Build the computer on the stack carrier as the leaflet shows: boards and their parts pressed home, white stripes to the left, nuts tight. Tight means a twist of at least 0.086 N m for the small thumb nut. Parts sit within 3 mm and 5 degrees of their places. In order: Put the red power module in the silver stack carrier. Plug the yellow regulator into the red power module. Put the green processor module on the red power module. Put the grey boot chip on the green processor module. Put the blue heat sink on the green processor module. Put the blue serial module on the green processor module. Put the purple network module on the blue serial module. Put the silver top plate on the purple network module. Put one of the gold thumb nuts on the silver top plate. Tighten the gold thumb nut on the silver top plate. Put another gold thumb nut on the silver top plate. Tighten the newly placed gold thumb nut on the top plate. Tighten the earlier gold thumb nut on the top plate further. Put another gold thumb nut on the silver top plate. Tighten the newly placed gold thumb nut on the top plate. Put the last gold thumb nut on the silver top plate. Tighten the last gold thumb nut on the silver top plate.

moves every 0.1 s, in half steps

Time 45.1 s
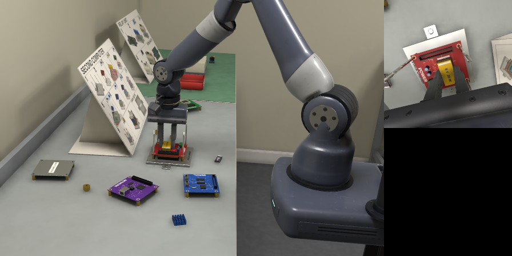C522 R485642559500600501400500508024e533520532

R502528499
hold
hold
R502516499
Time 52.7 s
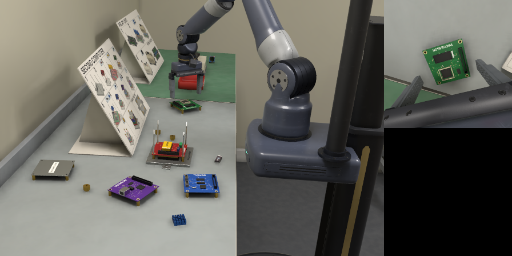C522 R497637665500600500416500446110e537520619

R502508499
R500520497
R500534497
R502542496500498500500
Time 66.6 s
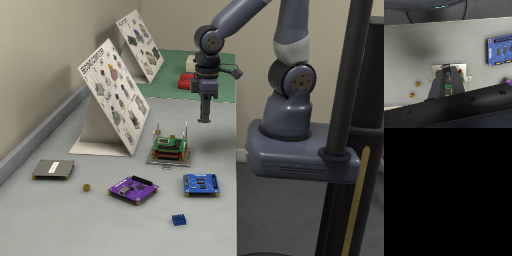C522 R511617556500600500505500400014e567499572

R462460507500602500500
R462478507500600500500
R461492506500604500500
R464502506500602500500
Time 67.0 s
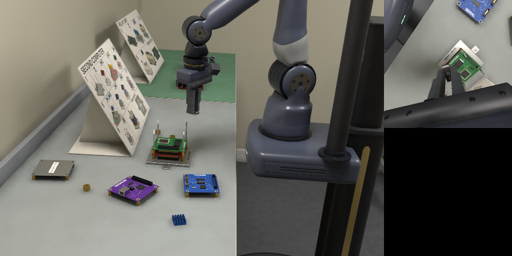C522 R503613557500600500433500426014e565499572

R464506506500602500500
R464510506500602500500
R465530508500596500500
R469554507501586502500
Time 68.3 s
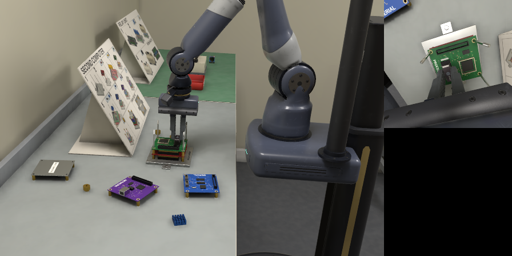C522 R493635558500600500400500508014e539506567

R503508500
R500510500
R500512500
R501514502
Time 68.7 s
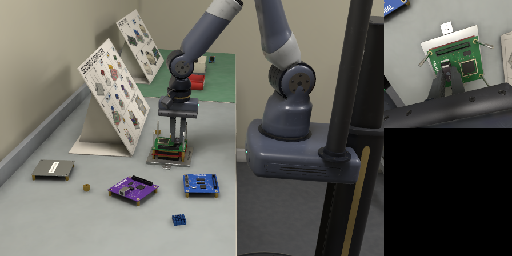C522 R493637558500600500400500508014e537507567

R501516502
R501524502
R503530500
hold
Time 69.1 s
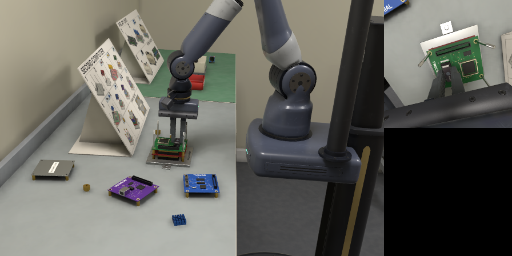C522 R493638558499600500400499508014e536507567

R503530500
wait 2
R501518502
R500508500500500500500
R500502500
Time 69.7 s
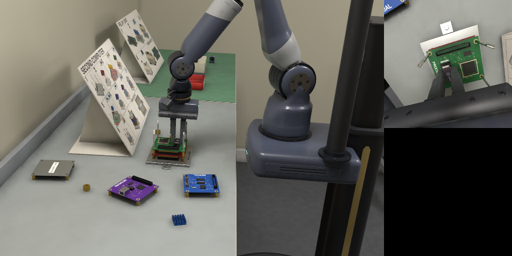C522 R493638558499600500400499508014e536507567

R500498500
hold
R500496500
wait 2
R501500502
hold
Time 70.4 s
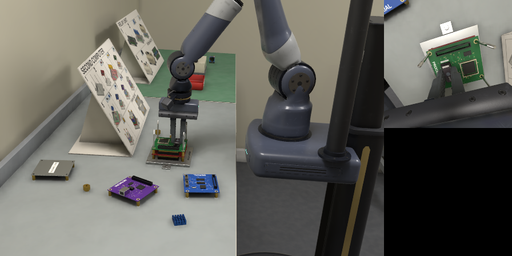C522 R493638558499600500400499508014e536507567

hold
hold
R501500502500500500513
hold
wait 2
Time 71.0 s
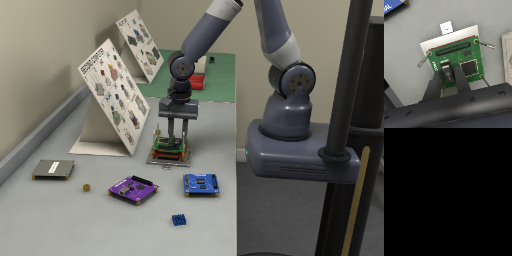C522 R493638558499600500400499508027e536507567

R500494500
R500480500
R502462499
R503438500
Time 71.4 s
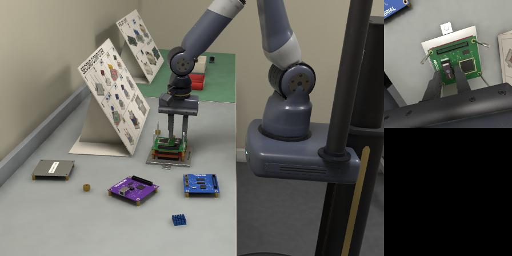C522 R493633558499600500400499508027e540505567

R500416500500500500519
R500400500
R501404489500498500500
R503424459500496500500
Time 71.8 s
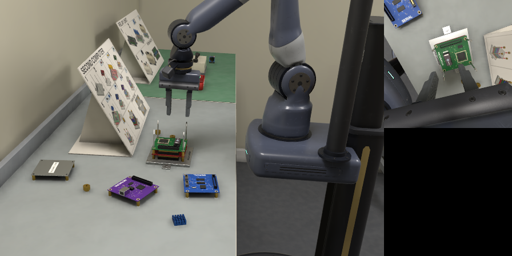C522 R493614557499600500400499508046e556500570

R503458431500492500500
R504500412500490500500
R504530402499490498500
R504540399499490498500
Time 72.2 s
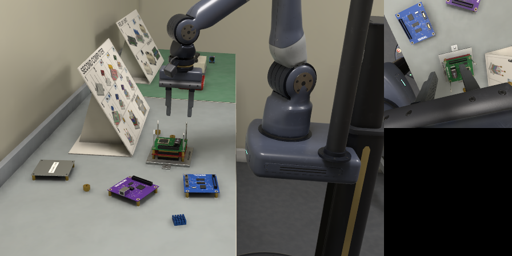C522 R494610541498600501400498502046e555501566

R504542399499488498500
R505540401500488500500
R504540402498490501500
R505540401497490500500
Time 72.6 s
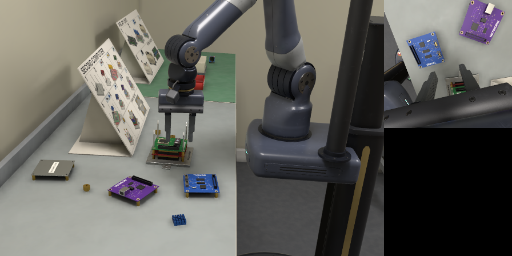C522 R495620516499600501400499493046e546505553

R505540401499490498500
R504540399499488498500
R505540401497488500500
R504540402498490501500
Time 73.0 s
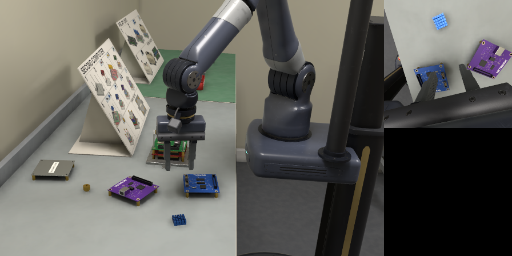C522 R496629494500600501401500484046e540513538

R505538407498490501500
R504536412497490500500
R504528428499492498500
R504518451500494500500
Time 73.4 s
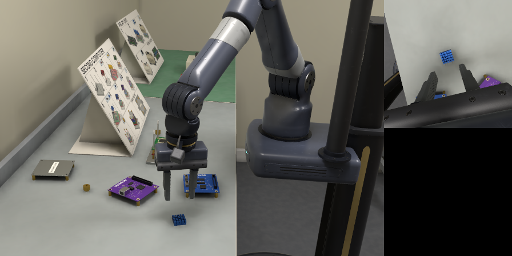C522 R497636475500600501403500477046e536523525

R503510472498496501500
hold
R500500500
hold
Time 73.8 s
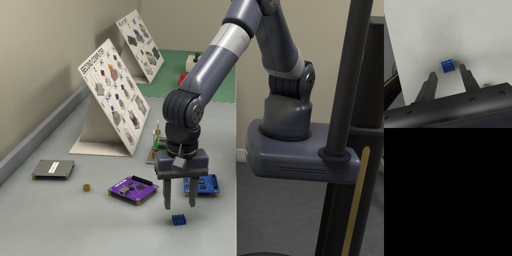C522 R497638471500600500403500475046e536525523

hold
R501508504
R499518506
R501532507
R501540507
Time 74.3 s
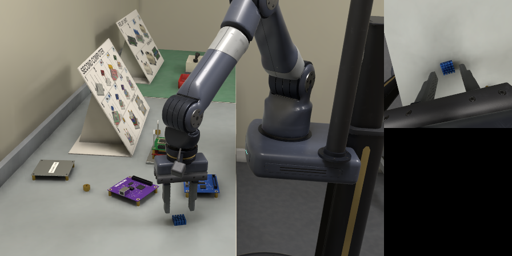C522 R497642471500600500403500476046e535527522

R502536506
R501522504
R501512502
hold
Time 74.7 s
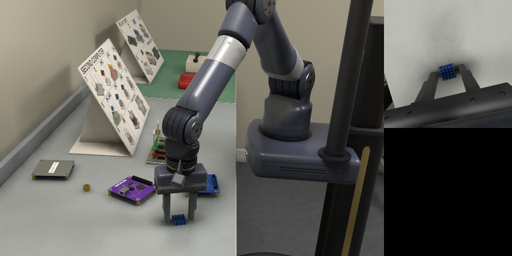C522 R497648472500600500403500476046e533530520

hold
R501496502500500500471
R500498503
hold
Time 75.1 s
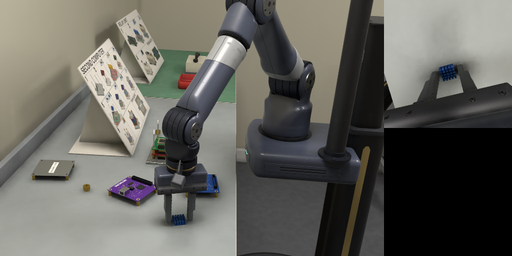C522 R497648472500600500403500476035e533530520

hold
hold
hold
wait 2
R503484503
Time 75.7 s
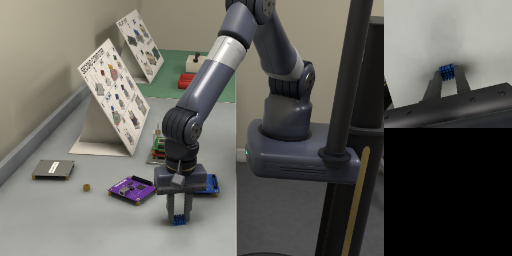C522 R497648472500600500403500476027e533530520

R500470510500502500500
R496460539500504500500
R488454571499508498500
R484454595499510498500
